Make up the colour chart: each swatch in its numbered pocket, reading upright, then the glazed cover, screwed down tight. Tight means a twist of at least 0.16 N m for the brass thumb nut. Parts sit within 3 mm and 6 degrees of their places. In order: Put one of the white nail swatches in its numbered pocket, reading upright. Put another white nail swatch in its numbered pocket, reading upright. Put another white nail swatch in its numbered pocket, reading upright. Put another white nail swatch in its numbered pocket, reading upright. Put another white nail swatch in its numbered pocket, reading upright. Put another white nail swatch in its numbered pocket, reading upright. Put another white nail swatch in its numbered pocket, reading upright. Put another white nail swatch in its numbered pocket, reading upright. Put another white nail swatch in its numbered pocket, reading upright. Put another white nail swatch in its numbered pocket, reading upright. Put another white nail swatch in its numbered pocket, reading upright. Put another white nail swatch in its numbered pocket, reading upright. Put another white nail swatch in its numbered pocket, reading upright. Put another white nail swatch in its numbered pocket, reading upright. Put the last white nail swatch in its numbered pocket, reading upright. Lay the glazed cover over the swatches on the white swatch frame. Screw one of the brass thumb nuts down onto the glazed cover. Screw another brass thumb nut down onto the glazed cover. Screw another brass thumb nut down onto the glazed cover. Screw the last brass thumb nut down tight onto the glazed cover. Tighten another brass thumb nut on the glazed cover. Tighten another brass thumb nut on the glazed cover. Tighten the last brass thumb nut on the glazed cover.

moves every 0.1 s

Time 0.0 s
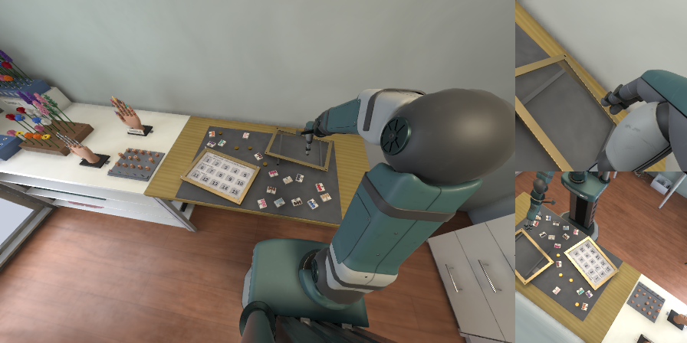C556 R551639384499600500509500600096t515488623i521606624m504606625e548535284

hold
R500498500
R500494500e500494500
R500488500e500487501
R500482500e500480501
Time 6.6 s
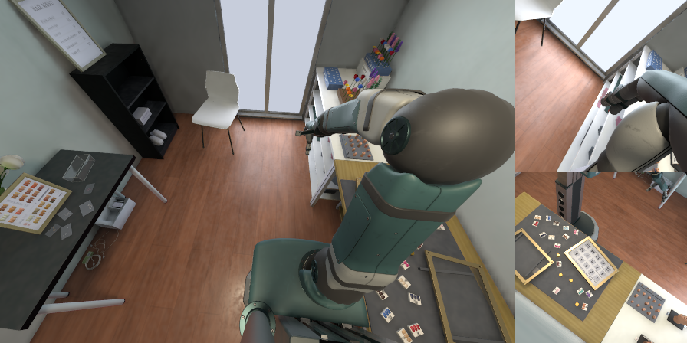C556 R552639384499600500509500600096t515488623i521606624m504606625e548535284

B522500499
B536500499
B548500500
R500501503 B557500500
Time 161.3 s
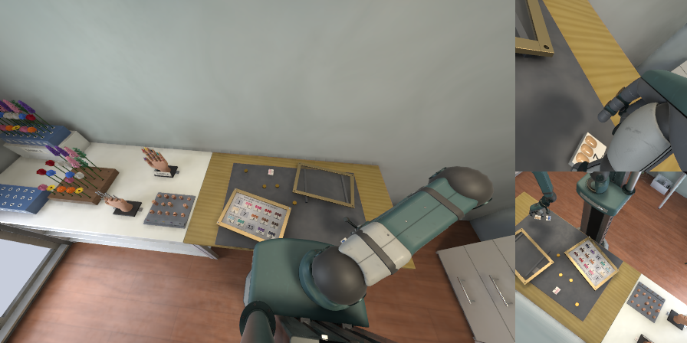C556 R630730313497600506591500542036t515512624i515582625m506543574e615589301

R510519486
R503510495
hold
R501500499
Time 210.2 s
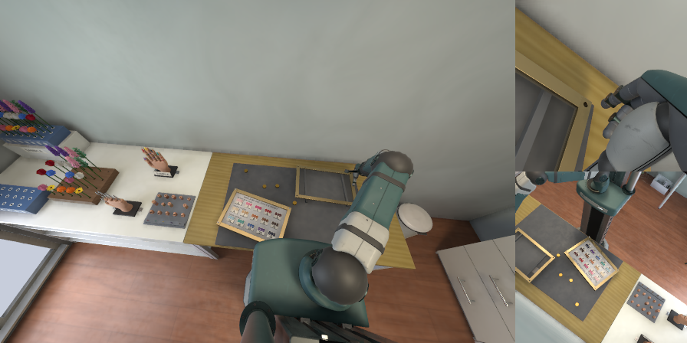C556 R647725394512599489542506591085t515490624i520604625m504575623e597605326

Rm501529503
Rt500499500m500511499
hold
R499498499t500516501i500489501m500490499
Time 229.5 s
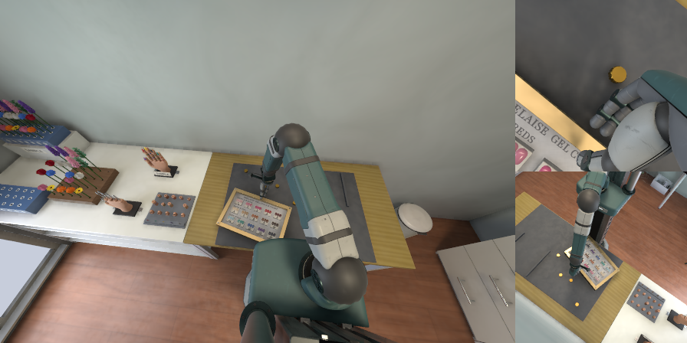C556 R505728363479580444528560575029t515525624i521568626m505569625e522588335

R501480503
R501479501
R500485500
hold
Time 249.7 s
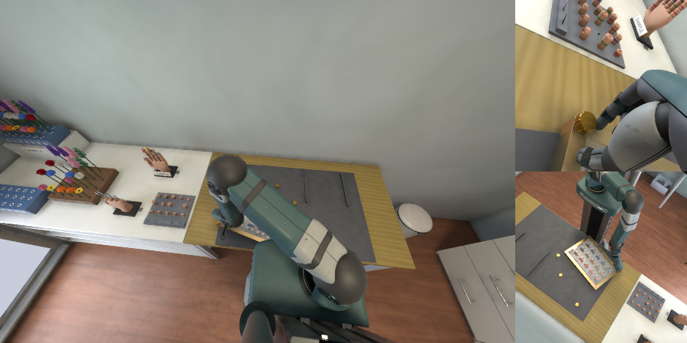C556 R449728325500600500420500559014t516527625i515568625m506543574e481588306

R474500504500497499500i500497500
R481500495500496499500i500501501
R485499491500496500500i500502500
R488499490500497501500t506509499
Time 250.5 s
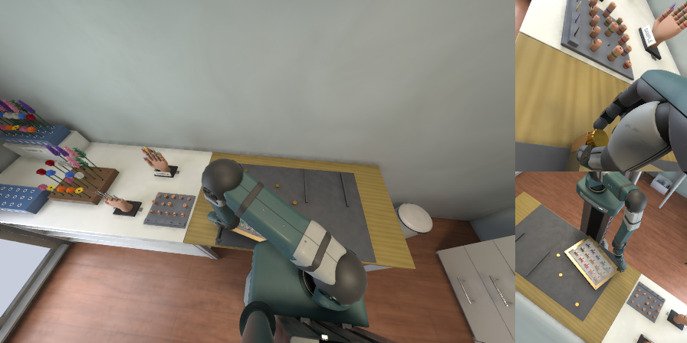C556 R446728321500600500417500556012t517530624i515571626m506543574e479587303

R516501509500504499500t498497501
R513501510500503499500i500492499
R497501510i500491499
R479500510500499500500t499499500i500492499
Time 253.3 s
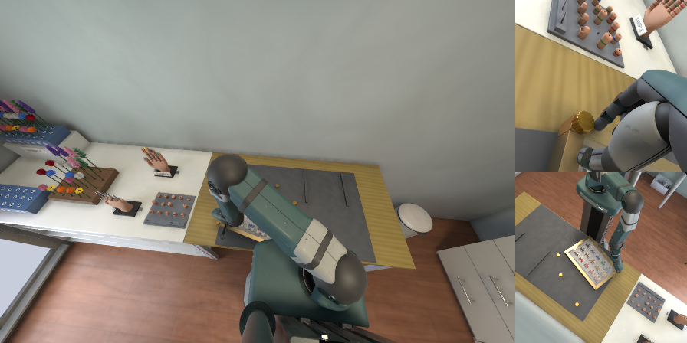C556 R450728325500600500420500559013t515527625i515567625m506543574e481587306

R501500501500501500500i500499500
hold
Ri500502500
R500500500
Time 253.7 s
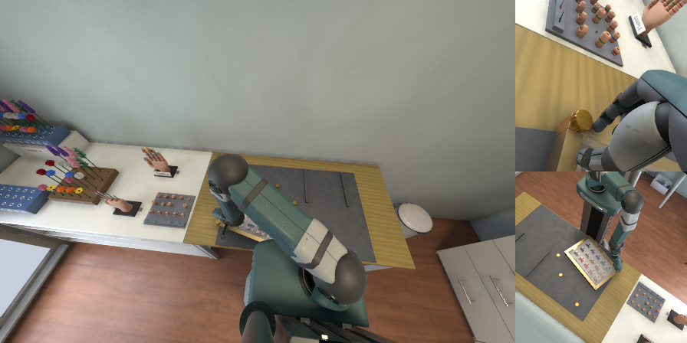C556 R451728325500600500420500560013t515526625i515566625m506543574e482587307

hold
R492501502500499500500
R480501505500498500500
R474500503500497500500
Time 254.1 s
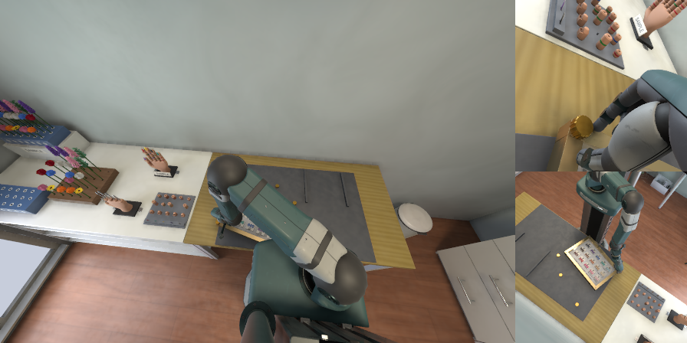C556 R447728326500600500419500559014t515526625i516567625m506543574e481588306

R479500496500496500500
R484499491500496500500
R485499490500496501500t506507499
R494499489t507511499
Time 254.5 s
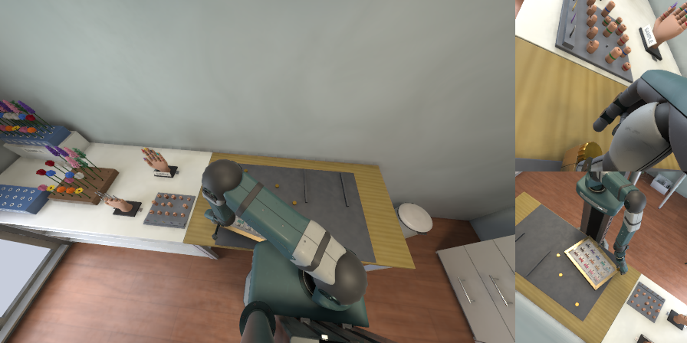C556 R440728323501600500416501555024t512517625i516567625m506543574e478589303

R513500489500500501500t506514498
R525500493500502500500t503511498
R523500501500503500500t500502499
R516500508500504500500t498498500
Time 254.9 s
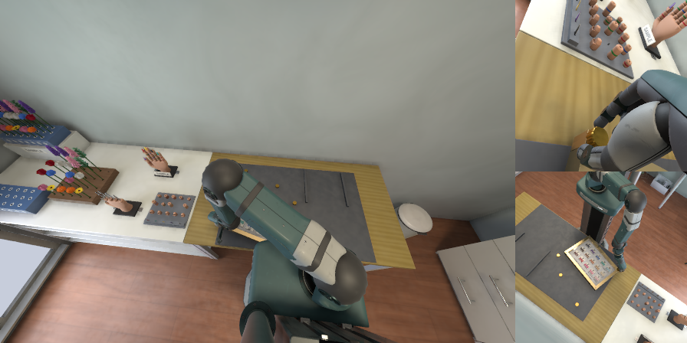C556 R446728321500600500417500556013t518530623i516573626m506543574e479588303

R516501510500504500500t498496501
R506500511i499491499
R487500511i500490499
R475500507500498500500i500493499
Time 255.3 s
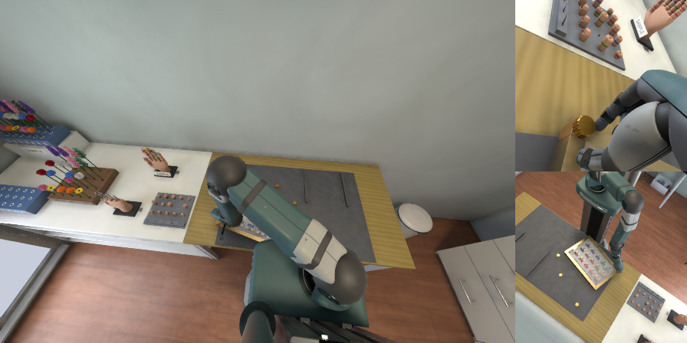C556 R447728325500600500419500559014t516526624i515567625m506543574e480588306

R478500499500497499500i500499500
R484499493500496500500t501502500i500502500
R485499491500496500500t504507499
R494500490t506511499
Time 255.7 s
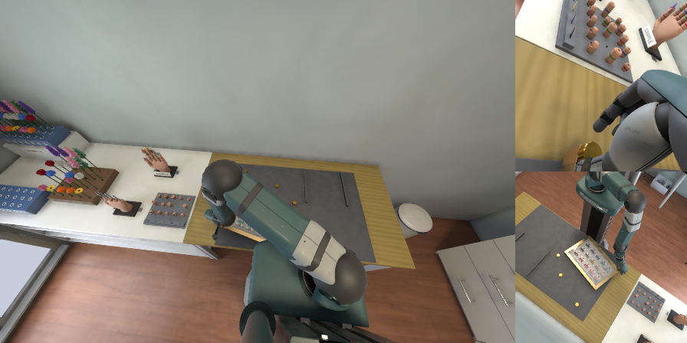C556 R440728323501600500416501554023t512517625i515567625m506543574e478589303

R513500489500500501500t505514498
R525500493500502501500t503512498
R523499501500503501500t500504499
R516500508500504500500t499498501
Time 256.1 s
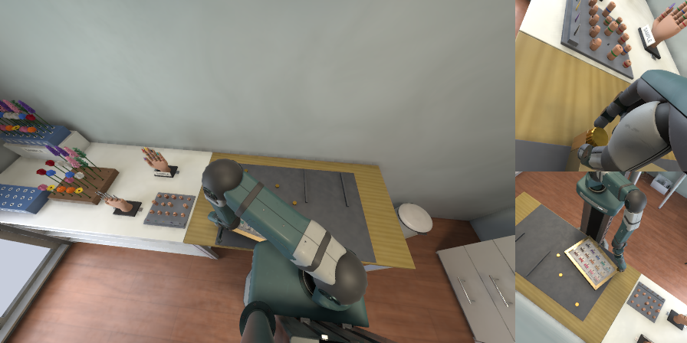C556 R446728321500600500417499556012t517531623i515573626m506543574e479588303

R516501510500504499500t498496501i500494499
R506501510i500491499
R487500511500500500500t499498500i500490499
R475500507500498500500
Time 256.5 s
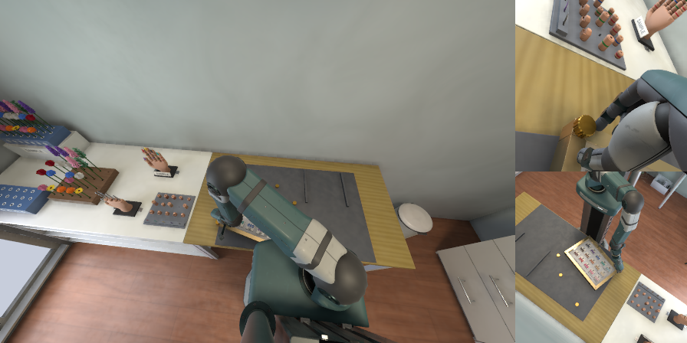C556 R447728325500600500419500558013t515527624i515567625m506543574e480588306

R478500499500497500500i500499500
R484499493500497500500i500502500
R485499491500497500500t505507499
R494499490t507511499
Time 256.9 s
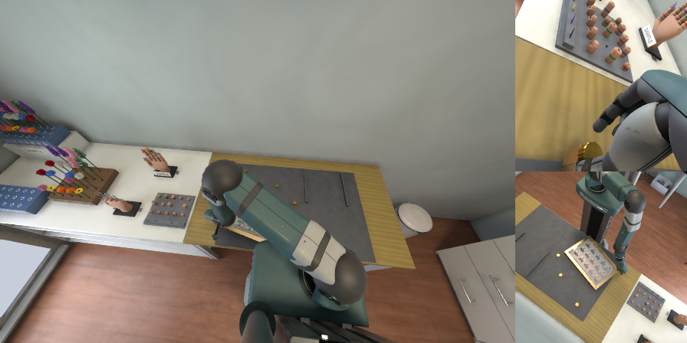C556 R440728323501600500416501555023t512517625i515566625m506543574e478589303

R513500489t505514499
R525500493500502501500t503511499
R523499501500503500500t500503500
R516500508500504500500t499498500
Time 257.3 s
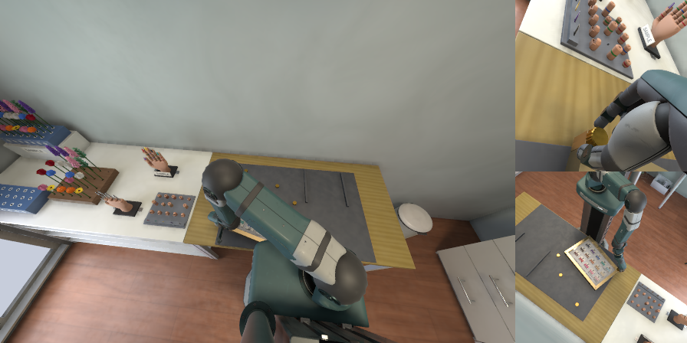C556 R446728321500600500417500556013t517531624i515573626m506543574e479588303

R516501510500504499500t498496500i500494499
R507501510i500491499
R487500511500500500500i501490499
R474500507500498500500
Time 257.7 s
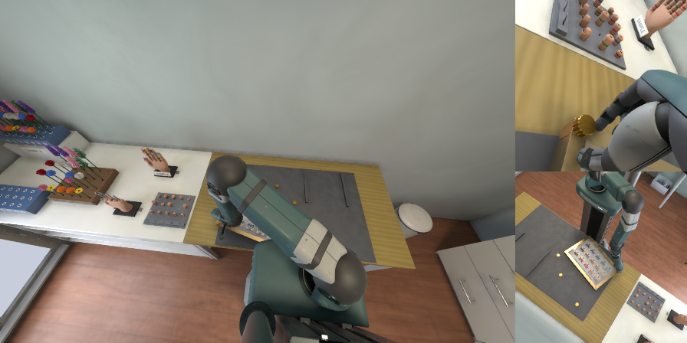C556 R447728325500600500419500559013t516527624i515567625m506543574e480588306

R477500499500497500500i500499500
R484499493500496500500t501502500i500502500
R485499491500496501500t504508500
R494499490t506511499
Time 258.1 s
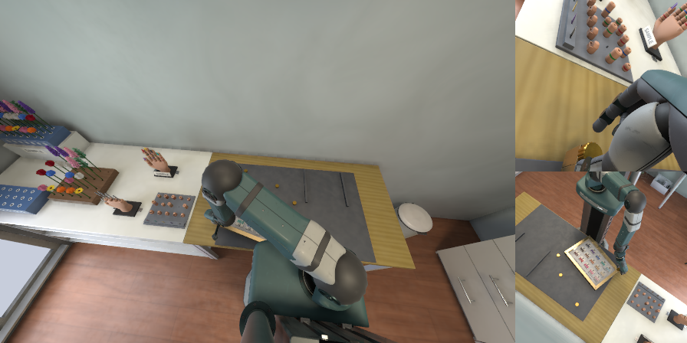C556 R440728323501600500416501554023t513517625i516566625m506543574e478589303

R514500490500500501500t504514499
R526500493500502500500t502511498
R523500501500503500500t500503499
R515500509500504500500t499498500
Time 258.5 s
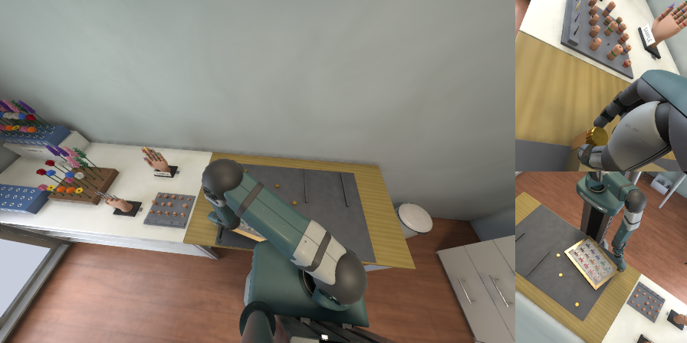C556 R446728321500600500417500556012t517531624i516573626m506543574e479588303

R513501513500504499500t498496501i499494499
R512500511500504499500i499492499
R507500506500502500500i500492499
Rt500499500i500497500
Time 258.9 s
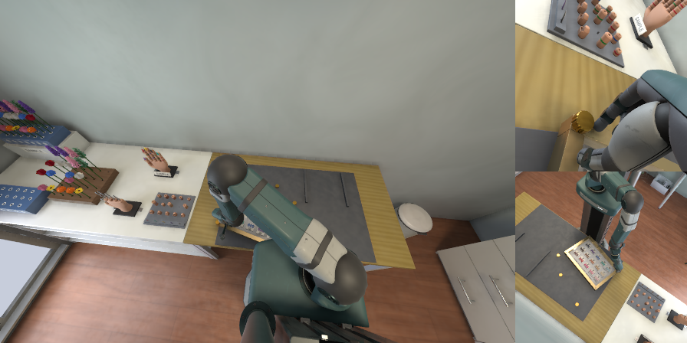C556 R450728325500600500420500560013t515527625i515567625m506543574e481588306

Ri500499500
Ri500501500
hold
R500499501t500495500i500506500
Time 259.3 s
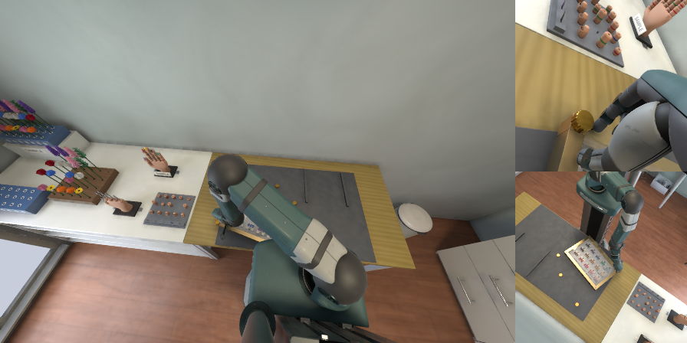C556 R450728325500600500420500560014t515526624i515567625m506543574e481588306

R501493502
R502488506500501500500
R507489520501503499500
R512494536503504498500
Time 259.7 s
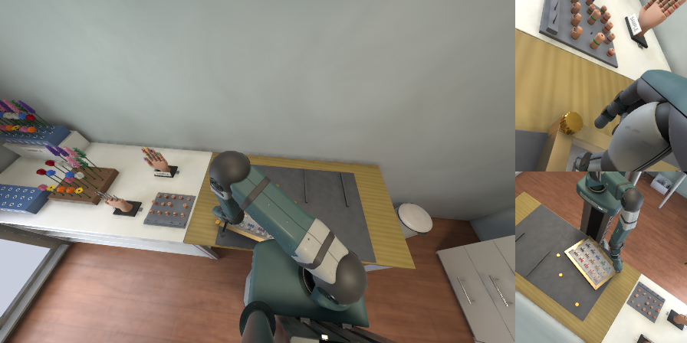C556 R451725327500600500420500560021t515522624i515572625m506543574e484585308

R516498552504505497500
R520500562505506497500
R522500567505506496500
R523500568505505496500
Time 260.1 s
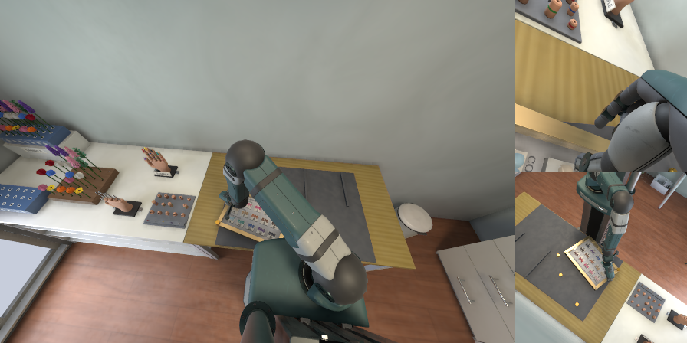C556 R458724352505600506426499567021t515522624i515572625m506543574e492586318

R523499569505504496500
R524500569505504496500
R523500569505503495500
R523500568505502495500
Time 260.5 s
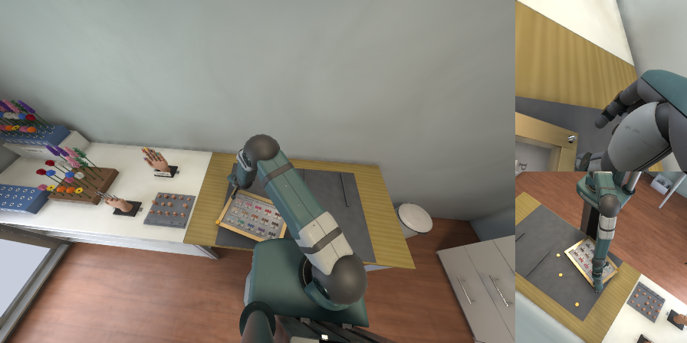C556 R466724380511599512429499571021t515522624i515572625m506543574e502591327

R523501568504501495500
R522504565504501495500
R519512556504501496500
R515520543503500497500
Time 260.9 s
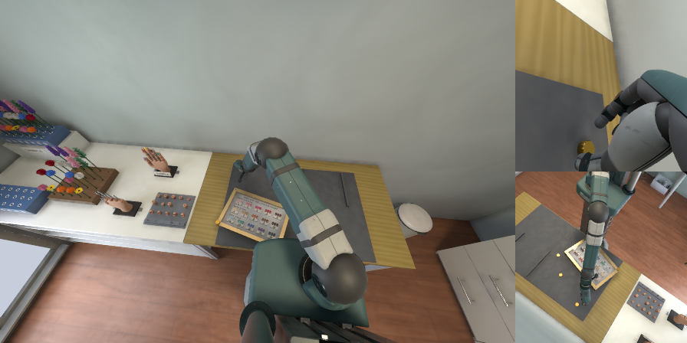C556 R474726406518597517430500572021t515522624i515572625m506543574e509602334

R509522525502500498500
R504518511
R501510502
R501504500
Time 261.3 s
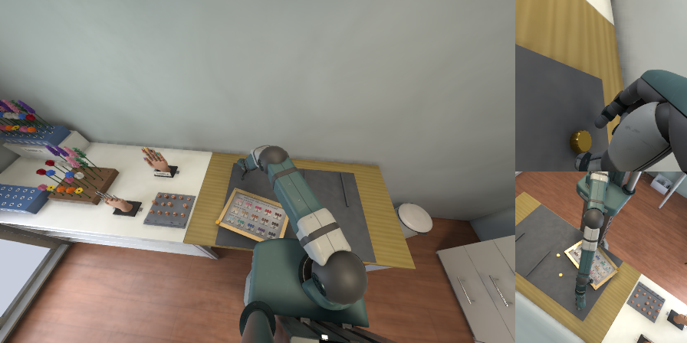C556 R477734413520596518430501572021t515522624i515572625m506543574e511612336

R500500500
hold
R500501500t500506500i500495500
R500506500
R500511499t500506500i500495500
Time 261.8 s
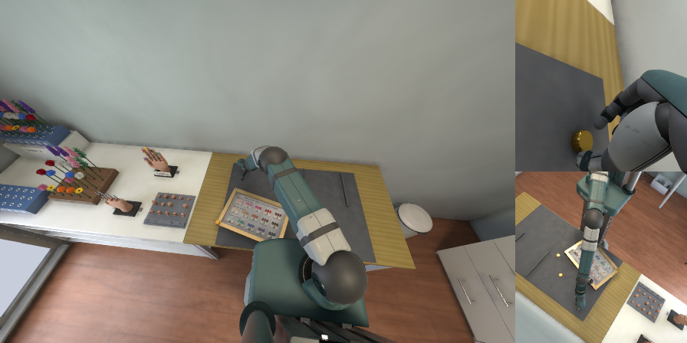C556 R477735413520596519430500572016t515525624i515569626m506543574e511613336

R500510499t500505500i500495500
Rt500504500i500495500
Rt500504500i500494500
Rt500501499i500498499
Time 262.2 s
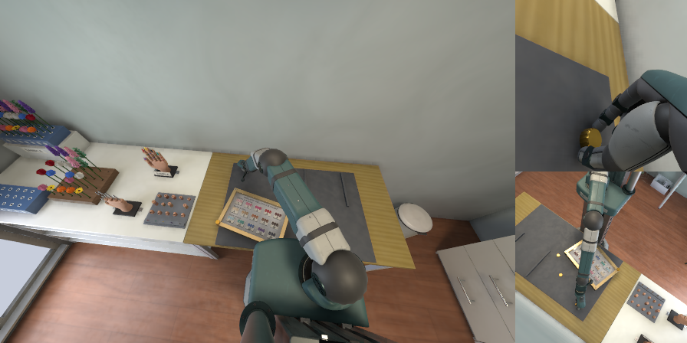C556 R477737413520596519430500572010t515529625i515565626m506543574e511615336

Rt500504498i500495498m500501499
R500499500t501509497i501491497m501500497
R500491498t501511497i501490497
R498482494500499500500m500500497
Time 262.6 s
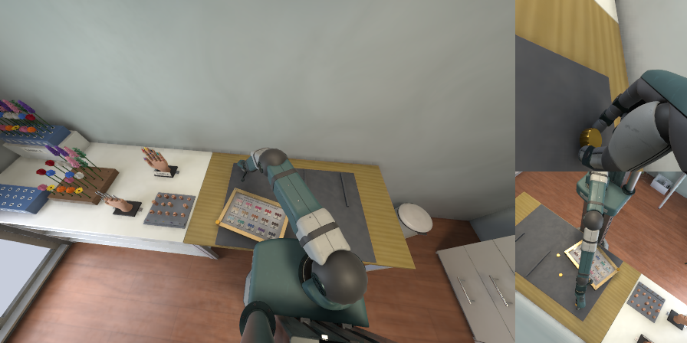C556 R477736413520596519430501572009t515530624i515564625m507543572e511614336

R493472482500497500500m500500497
R488470466500496500500m500500497
R483478451500494500500m500500497
R479490440500492500500
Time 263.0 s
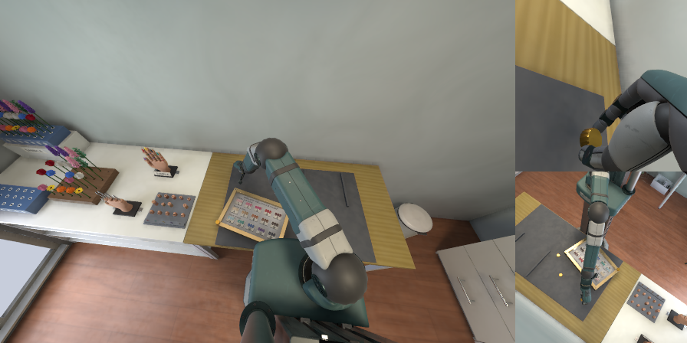C556 R473726403519596520427500569009t515530624i515564625m507543569e508599332

R478498438500491500500t500509498m500500497
R479500442499491500500
R484500455499493500500m500500497
R489500471499495500500
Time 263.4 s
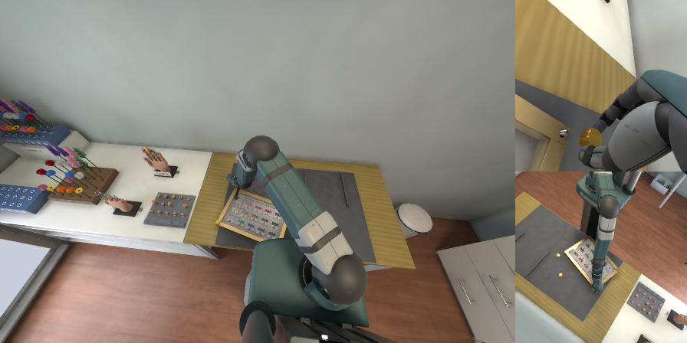C556 R465725378516596523419500559009t515530624i515564625m507544565e500591326

R494500485
Rm500501498
hold
hold
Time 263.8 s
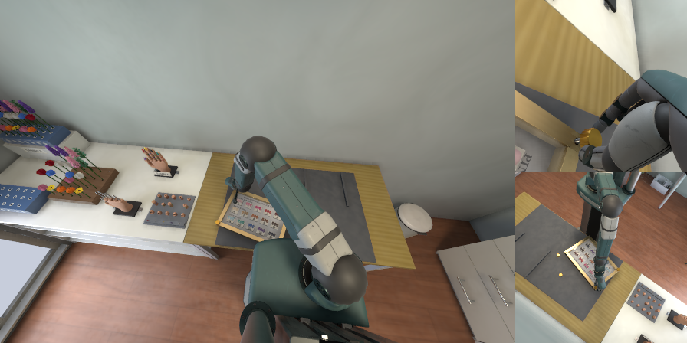C556 R464725374516596522418500557009t515530624i515564625m507544563e499590325

R499503500
R499507500
R500508500
R500506500
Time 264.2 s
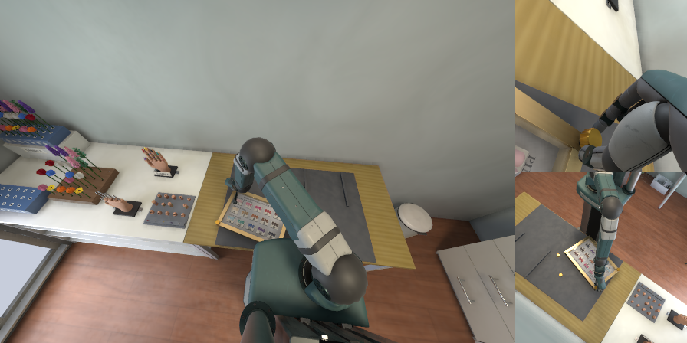C556 R464727374516596522418500557009t515530624i515564625m507545563e498592325

R500503500
R500501501
R500500501497506503500
R501499502492513507500
